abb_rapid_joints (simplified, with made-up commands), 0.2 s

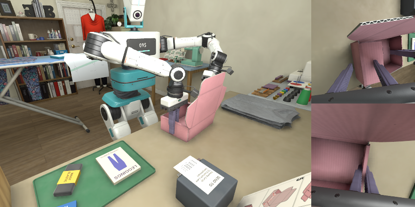R joints 99 22 -115 82 -78 71 -129, 518 -121 806, 0 -1 -100, 8 -100 1, 9. L joints 99 43 -110 94 -62 53 -136, 504 106 860, 4 -50 -87, 8 -86 50, 67. Torso joints 300. Base. Camera 944 -595 1213, -69 60 -40, 66 75 0
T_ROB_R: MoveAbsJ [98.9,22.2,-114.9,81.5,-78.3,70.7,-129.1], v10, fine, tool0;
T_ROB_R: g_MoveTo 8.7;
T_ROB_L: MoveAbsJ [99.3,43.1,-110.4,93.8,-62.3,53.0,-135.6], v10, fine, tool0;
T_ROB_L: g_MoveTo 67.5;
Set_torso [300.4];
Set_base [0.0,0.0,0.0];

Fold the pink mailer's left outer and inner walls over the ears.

T_ROB_R: MoveAbsJ [98.2,21.5,-115.2,81.2,-78.6,70.1,-128.8], v30, fine, tool0;
T_ROB_R: g_MoveTo 0.0;
T_ROB_L: MoveAbsJ [101.4,36.8,-113.7,92.3,-64.4,52.7,-130.3], v150, fine, tool0;
T_ROB_L: g_MoveTo 67.7;
Set_torso [301.7];
